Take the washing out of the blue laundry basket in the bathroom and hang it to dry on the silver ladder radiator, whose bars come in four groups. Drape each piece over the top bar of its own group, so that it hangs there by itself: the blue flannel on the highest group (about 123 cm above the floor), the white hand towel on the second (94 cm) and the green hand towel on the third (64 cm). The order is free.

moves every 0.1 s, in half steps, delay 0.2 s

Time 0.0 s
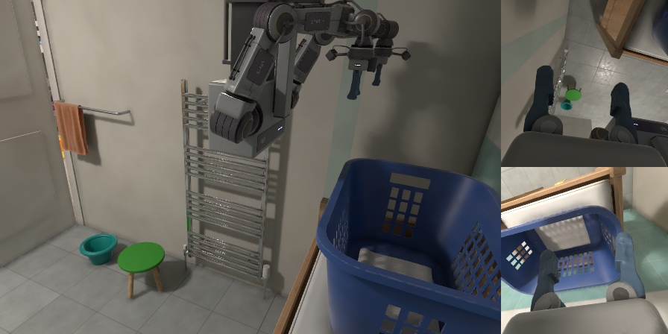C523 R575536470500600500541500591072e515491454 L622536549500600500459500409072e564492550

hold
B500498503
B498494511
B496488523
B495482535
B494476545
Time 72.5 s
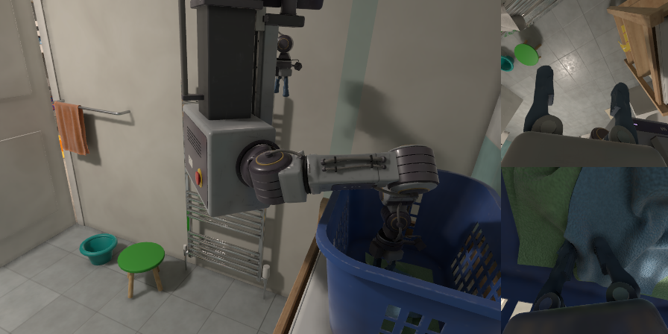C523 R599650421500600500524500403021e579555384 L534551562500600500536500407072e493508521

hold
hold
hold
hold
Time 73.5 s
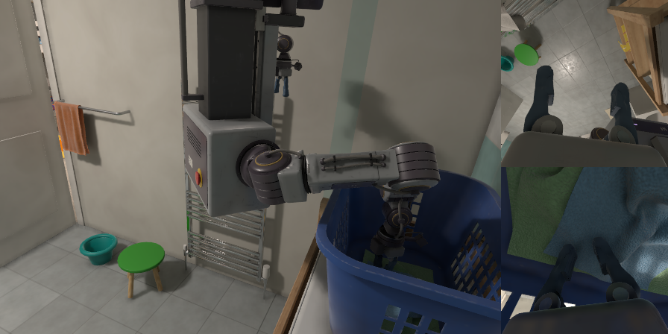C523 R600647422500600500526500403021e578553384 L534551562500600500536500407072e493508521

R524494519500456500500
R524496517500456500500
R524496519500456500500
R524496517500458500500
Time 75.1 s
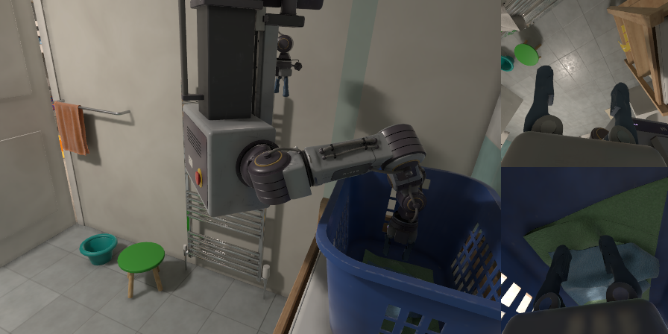C523 R612642432500600500589500454036e579550400 L534551562500600500536500407072e493508521

R502528500
R502534502500502500500
R502532502500502500500
R502528500
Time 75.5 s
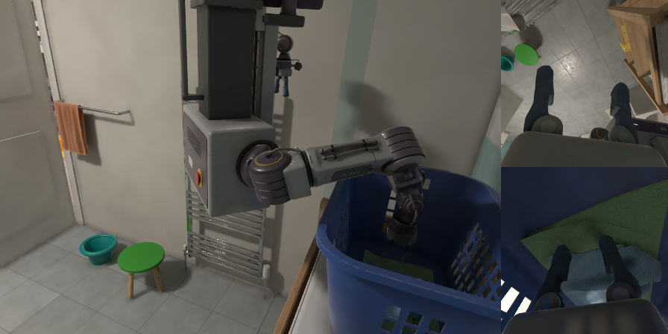C523 R613645432500600500589500454036e579552401 L534551562500600500536500407072e493508521

R502522500
R500518500
R500510500
hold
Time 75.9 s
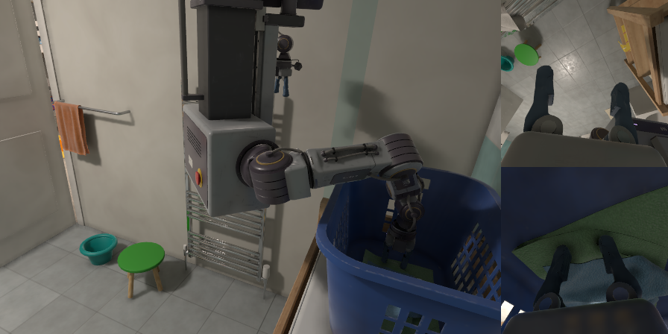C523 R613650432500600500588500453036e580556402 L534551562500600500536500407072e493508521

hold
R500504500500500500490
R500504500500500500490
R498504500500500500490
R498504500500500500490
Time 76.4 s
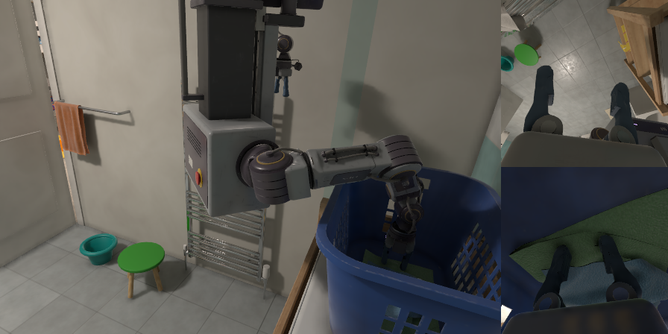C523 R613651432500600500588500453035e580556402 L534551562500600500536500407072e493508521

R498504500500500500490
R498504500500500500490
R498502500500500500490
R498502500500500502492
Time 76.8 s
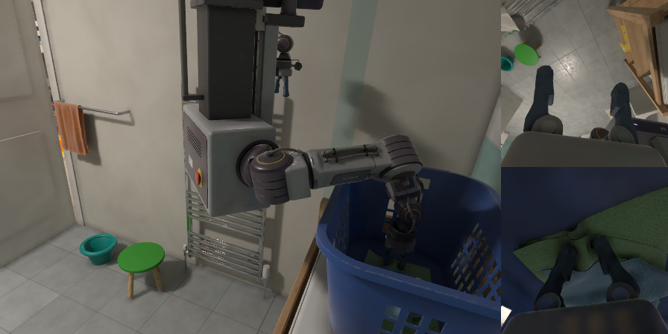C523 R613651432500600500588500453023e580556402 L534551562500600500536500407072e493508521

R498502500500500502495
hold
hold
R500500500
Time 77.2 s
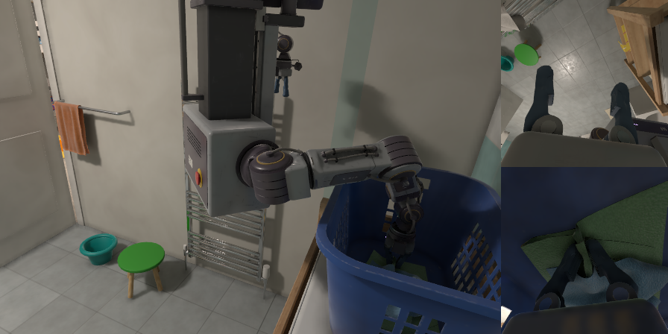C523 R613651432500600500588500453004e580557402 L534551562500600500536500407072e493508521

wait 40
R500488500500500498500
R498474498501498496500
R498450498501496494500
R501430496499494492500
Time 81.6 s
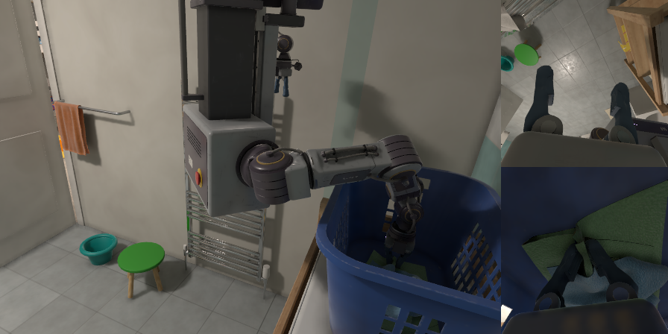C523 R613650432500600500588500453004e580556402 L534551562500600500536500407072e493508521

R501418496499492490500
R499412496499492490500
R497412496499492492500
R498412498499492492500
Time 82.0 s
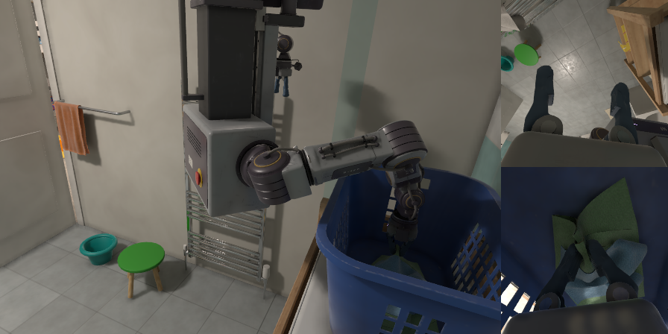C523 R613638431506600500590495456004e578548399 L534551562500600500536500407072e493508521

R499412496497492492500e477450479
R499412496497492490500
R499412496497492490500
R498412498499492490500
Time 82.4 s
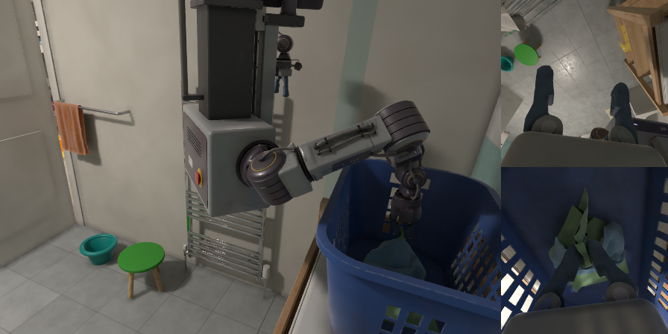C523 R613623431512599500591489461004e574537394 L534551562500600500536500407072e493508521

R498412498499492490500
R498412498497492490500
R498412498498490488500
R498412500498488486500
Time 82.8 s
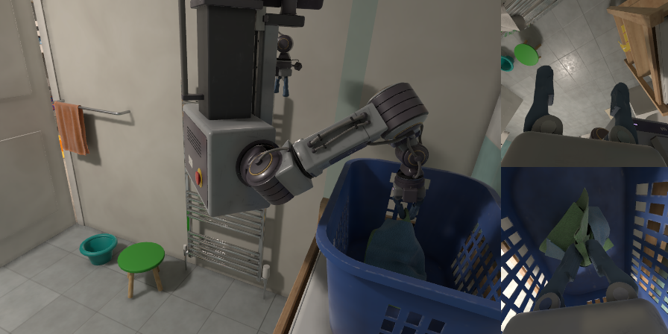C523 R612609430518598500592484465004e569529390 L534551562500600500536500407072e493508521

R498408502498486484500
R498402502499486480500
R497392504497482475500
R497384506498478471500
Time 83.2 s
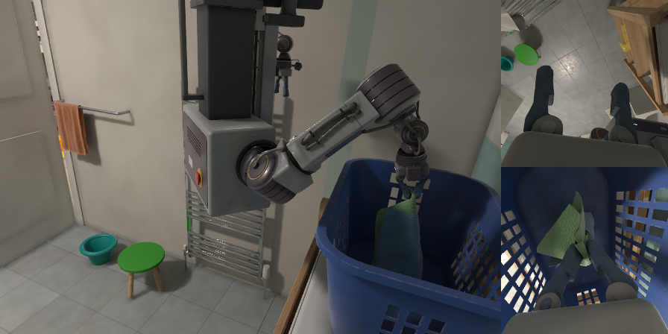C523 R612591430528596501593474473004e562521388 L534551562500600500536500407072e493508521

R497380508496476469500
R497380510496474467500
R497382510497474465500e450474483
R498382512497474465500e461484479
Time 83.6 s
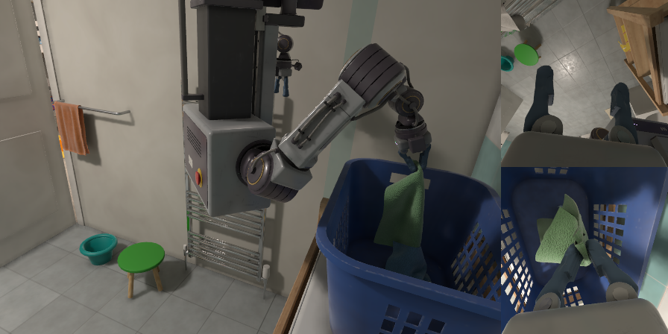C523 R611570431544590504589457485004e552513385 L534551562500600500536500407072e493508521

R498382512497474465500e473492478
R496382512497474465500e472492480
R496382512497474465500e468490482
R496382512497474465500e474492484
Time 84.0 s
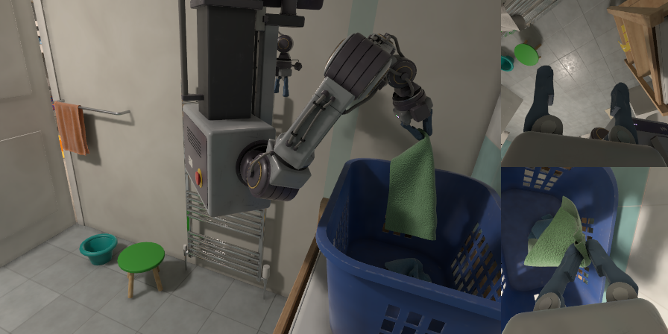C523 R611549433560579511579439500004e544509382 L534551562500600500536500407072e493508521

R497388510497474465500e480494485
R497396510498476467500e485498488
R497418508498482473500e491500491
R497444506498488484500e497500496
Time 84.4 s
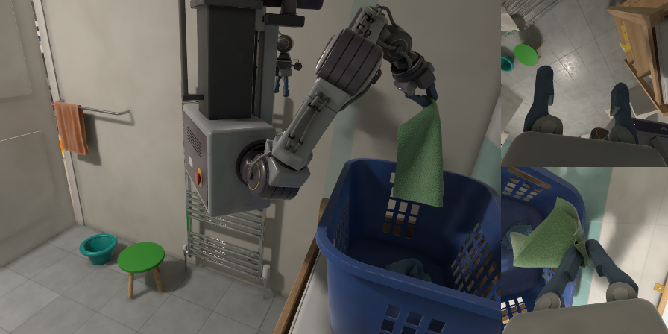C523 R610529435573565521564424513004e539508379 L534551562500600500536500407072e493507521

R499470504499494492500
hold
R500498502500498498500
R500500500
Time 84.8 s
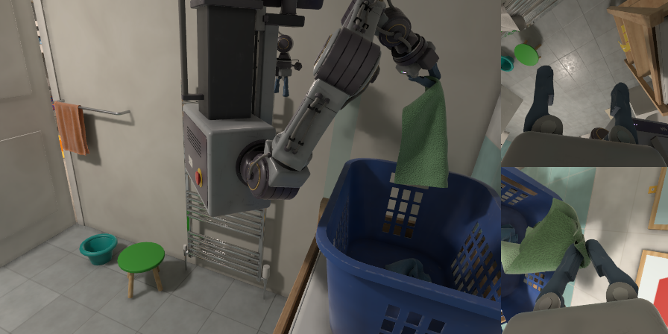C523 R609519436577558526555419518004e538508378 L534551562500600500536500407072e493507521

hold
hold
hold
hold
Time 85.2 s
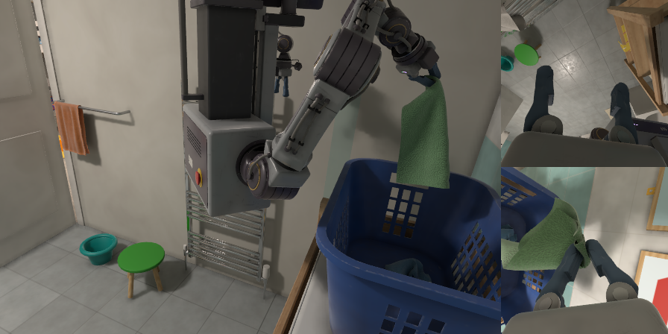C523 R609519436578557526554418519004e538508378 L534551562500600500536500407072e493507521

B499505503
B498512508
B497520514
B496526518
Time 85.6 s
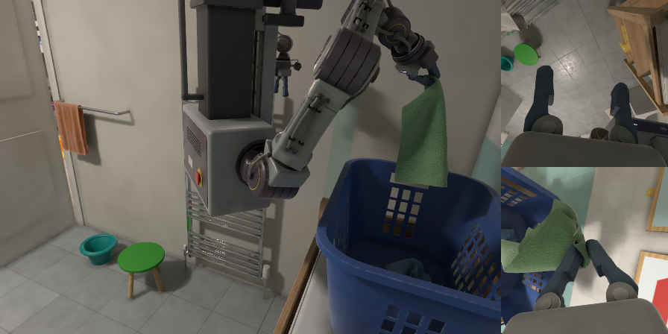C523 R609519437577557527554418519004e538508378 L533551563500600500537500407072e492507522

B496532522
B495538525
B493544529
B492549533
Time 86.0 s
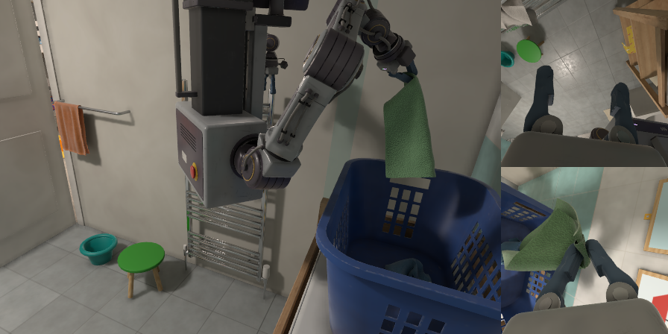C523 R603519455576558531553418522004e536508390 L520551576500600500542500409072e483507531

B491553537
B491558539
B490562542
B489565544
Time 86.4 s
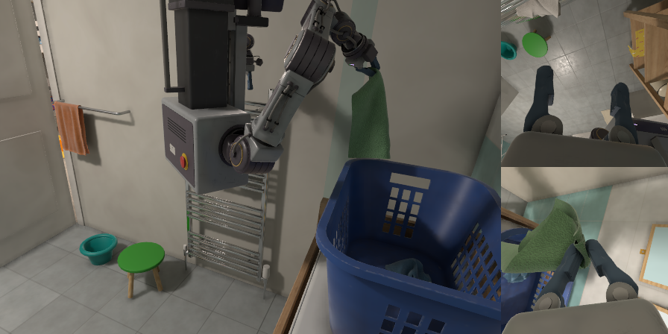C523 R590519486572558539551418527004e530508413 L494551597500600500551500414072e464507548

B488567546
B488569547
B488571548
B487572549
